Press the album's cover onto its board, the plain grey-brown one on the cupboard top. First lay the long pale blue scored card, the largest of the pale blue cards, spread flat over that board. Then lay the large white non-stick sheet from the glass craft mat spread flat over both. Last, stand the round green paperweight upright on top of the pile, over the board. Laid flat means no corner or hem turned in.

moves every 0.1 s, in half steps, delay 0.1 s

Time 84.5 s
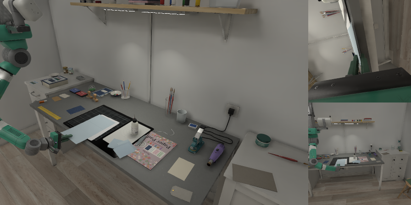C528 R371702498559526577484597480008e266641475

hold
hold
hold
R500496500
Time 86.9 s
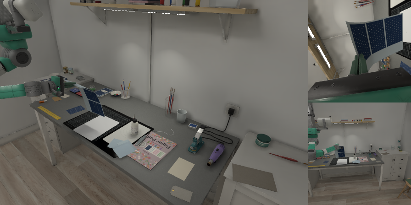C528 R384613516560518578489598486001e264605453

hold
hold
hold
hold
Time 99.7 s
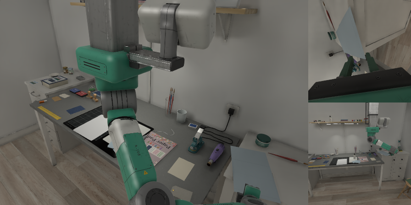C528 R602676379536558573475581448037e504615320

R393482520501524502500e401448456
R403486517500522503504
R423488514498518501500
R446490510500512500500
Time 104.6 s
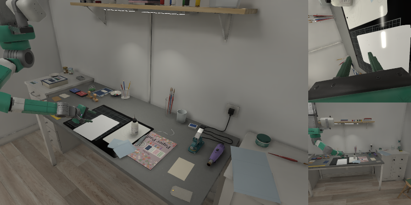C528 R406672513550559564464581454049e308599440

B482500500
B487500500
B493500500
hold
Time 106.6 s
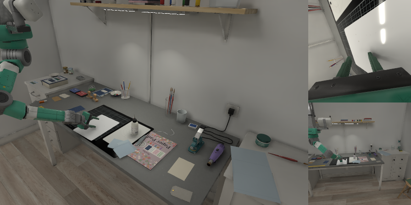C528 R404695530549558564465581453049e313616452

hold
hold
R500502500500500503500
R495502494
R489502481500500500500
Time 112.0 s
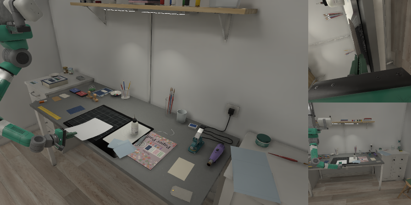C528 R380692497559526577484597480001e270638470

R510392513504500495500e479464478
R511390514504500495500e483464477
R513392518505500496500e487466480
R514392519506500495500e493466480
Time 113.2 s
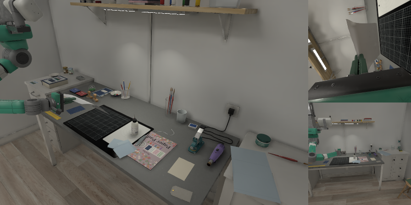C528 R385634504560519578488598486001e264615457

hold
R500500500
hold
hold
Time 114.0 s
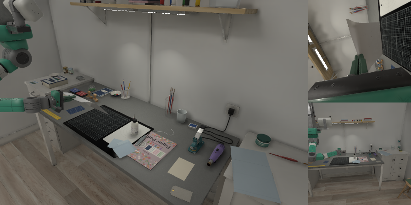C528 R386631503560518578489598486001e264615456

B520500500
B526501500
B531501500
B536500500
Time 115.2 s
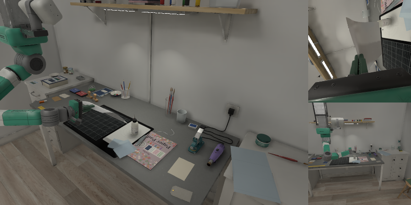C528 R424631474560518578489598486001e303615427

B571502500
B574501501
B575501501
B575501500
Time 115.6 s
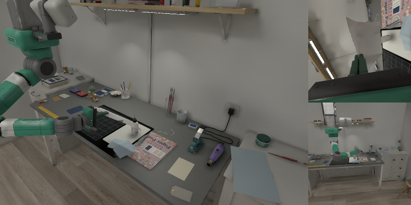C528 R445631459560518578489598486001e326615409

B577501500
B578501500
B578501500
B578501500
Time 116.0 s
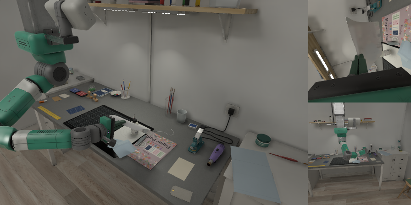C528 R470631439560518578489598486001e351615389

B577502501
B576502501
B575501500
B573500500
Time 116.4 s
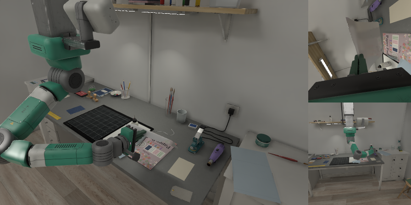C528 R499631418560518578489598486001e377615370

B570501500
B567501500
B564501500
B561501501
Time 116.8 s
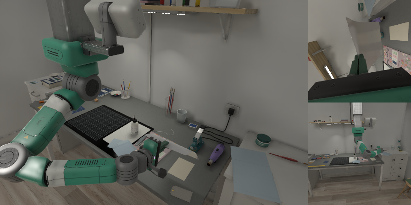C528 R522631400560518578489598486001e401615352

B557501501
B554501500
B549501500
B545500500
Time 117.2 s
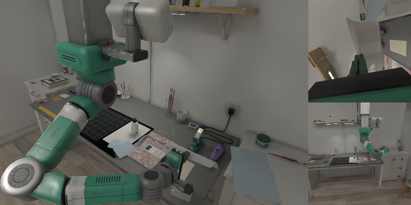C528 R541631385560518578489598486001e420615337

B539500500
B535501500
B529501500
B524500500
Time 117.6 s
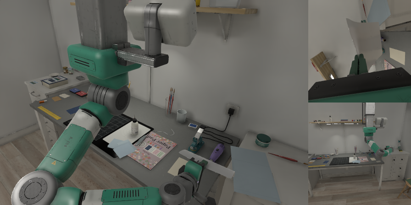C528 R555631375560518578489598486001e434615327

B518500500
B513500500
B507500500
hold
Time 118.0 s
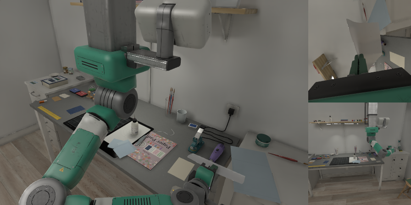C528 R561631370560518578489598486001e440615322

hold
hold
hold
hold
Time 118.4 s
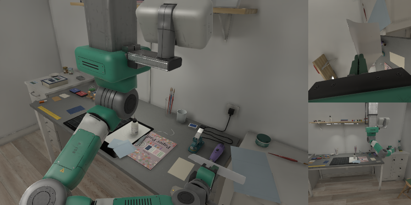C528 R562631370560518578489598486001e441615321

hold
hold
hold
R520498513500498500500
R540498527498496501500
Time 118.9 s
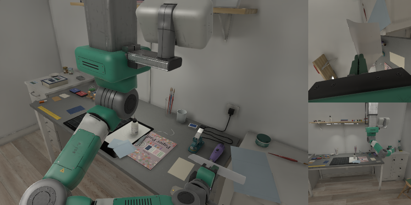C528 R562631370560518578489598486001e441615321

R568496544497492502500
R583496555494490502500e611482465
R595494564494490502500e629476469
R599494566494490502500e635478480
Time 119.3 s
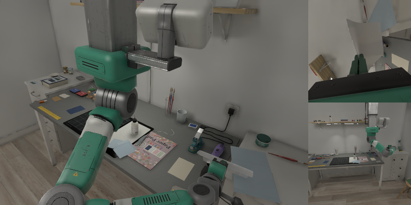C528 R573631377555520581488598483001e456614316

R600494568494490502500e638480492
R603494568494490502500e641478503
R600494565492490503500
R599494566494490505500
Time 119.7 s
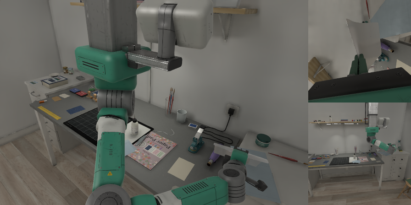C528 R591630389549524584488597479001e483609314

R600494568494488502500
R602496567494490502500e630478548
R602496567494490502500e623474556
R599498564492490503500
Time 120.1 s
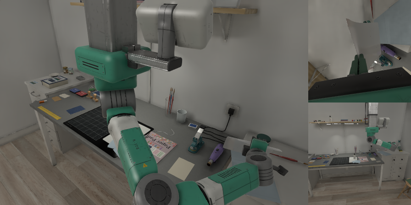C528 R611629402541529587488596474001e509606321

R588518549492490503500
R569540523492492503500
R533566483494496502500
R501580454494500502500e495526506
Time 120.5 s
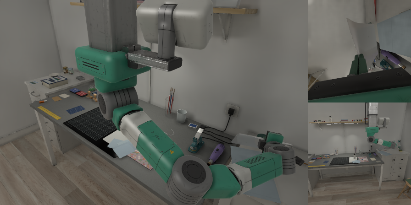C528 R630632413533534588488594468001e530604333

R476588431490502503500
R474586427486500505500
R477590435486498505500
R480594443486500505500e489520498
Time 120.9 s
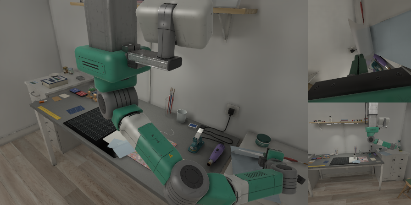C528 R628648402532540586486592463001e526609333

R485594456485500506500
R489590466485500506500
R492582476486500505500
R491574482488500504500
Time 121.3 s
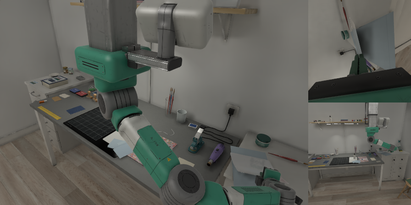C528 R625664393530548583483588455001e525614334

R494562485490500503500e506510511
R496552488491500502500
R498530491
hold
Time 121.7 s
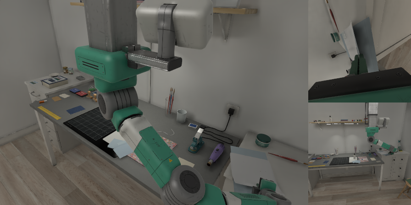C528 R624679389529555579481584449001e526617337

R500502500498500501500
hold
hold
R500500500498500501512
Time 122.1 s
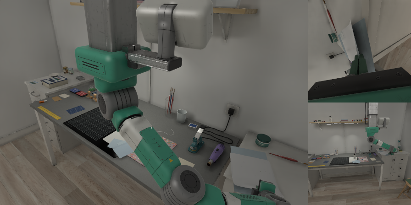C528 R624681389528556578481583448001e526617337

R499500496
R493498480
R486494461
R480490445
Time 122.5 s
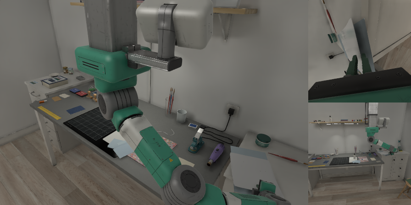C528 R623681388528556578481583447013e526617337

R480484443500500500509
R480464455496500501500e477470465
R477446479493498500505e479450458
R466448525488492497500
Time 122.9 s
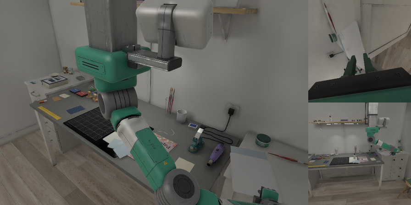C528 R619677378528557577480582446022e521615331

R450466570486484491505
R438478598485480486500
R435482600485480486506e486460478
R435482598485480486500e501452484
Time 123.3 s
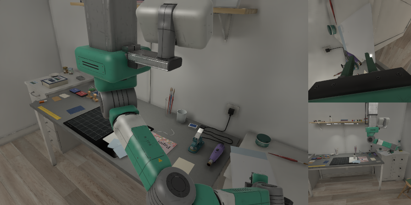C528 R612670386526562574488578438032e516606324

R438484601485480486505e515446494
R438484601485480486500e527444503
R438484601485480486505e537432510
R436484599485480486500
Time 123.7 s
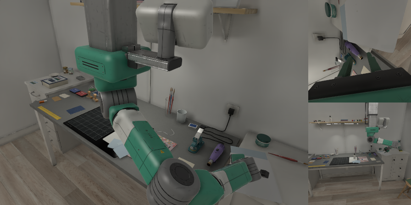C528 R600667405523568570503571430043e518596322

R436484599485480486505
R438484601485480486500e574396557
R438484598483480487505e584378580
R436482599483480487500e573406583
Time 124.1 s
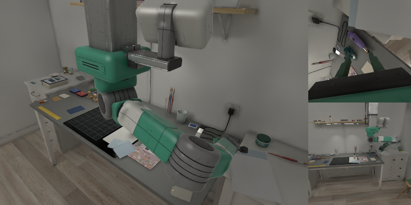C528 R586663428520574564522560423053e530578329

R435482600485480486506e552470561
R436486599485482486500e540526545
R441484598485482486505e542540551
R442482600485482486500e549530566
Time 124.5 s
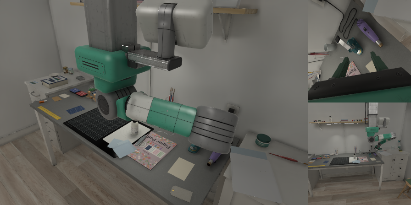C528 R573660447519579558537549421064e542569342

R438484601485480486505e554516587
R436484599484482485500e555506598
R438484598484482485505e552502614
R439484600485482486500e546496626
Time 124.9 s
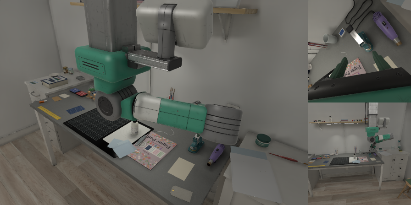C528 R562657467520583552551536422074e552573358

R441484598483480487506e537486631
R439484600483480487500e527480644
R439484600485480486505e516480643
R437484596485482486500e505480641
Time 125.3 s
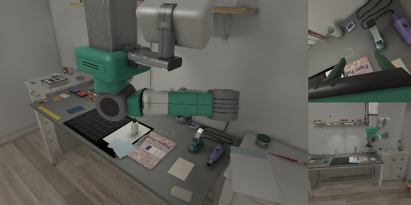C528 R550654487521587545564522427085e560571384

R440482597484482485504e493480645
R442484593485482486500e483480635
R447486586486482488500e476484619
R458488568488486491500e475486593
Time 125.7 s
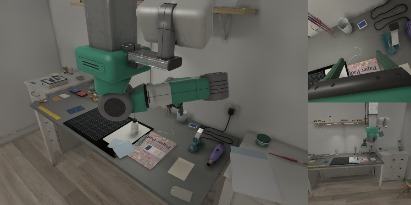C528 R538651507524589538574508434094e559567412

R471490549492490493500
R485496523
R493498508499498498503
R500500500
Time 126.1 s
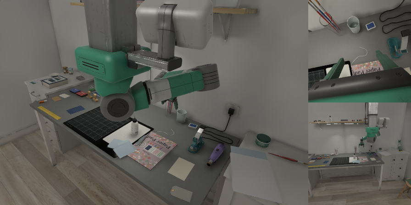C528 R531649517526590534579500439094e556566426

hold
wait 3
B499500500
B495500500
B490500500
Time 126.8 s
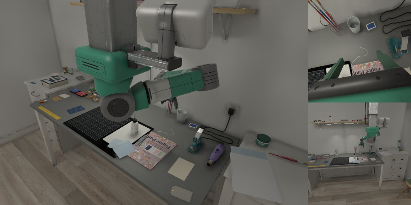C528 R531649517526590534579500439097e555566426

B485500500
B480500500
B475499500
B470499500
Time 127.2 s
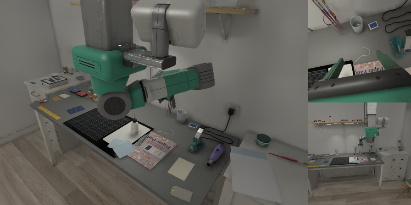C528 R527649521526590534579500439097e551566430

B465500500
B460500500
B456499500
B452499499
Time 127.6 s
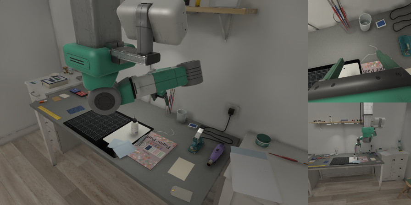C528 R516649529526590534579500439097e540566438

B448500499
B445500500
B442499500
B438498500
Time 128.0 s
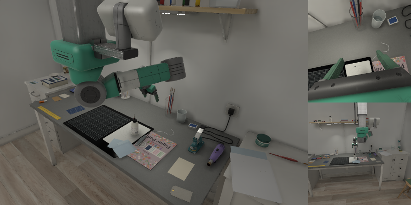C528 R499649542526590534579500439097e523566451

B434499500
B432500500
B429499500
B427498499
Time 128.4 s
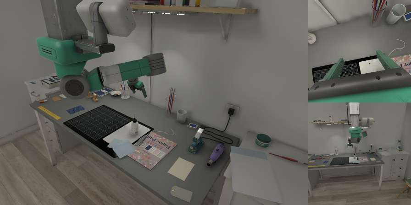C528 R478649559526590534579500439097e502566467

B426499499
B425499500
B423499500
B421499500
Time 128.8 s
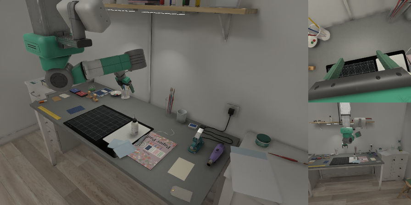C528 R454649577527590534579500439097e477566486

B421499500
B423498500
B423499499
B423499499
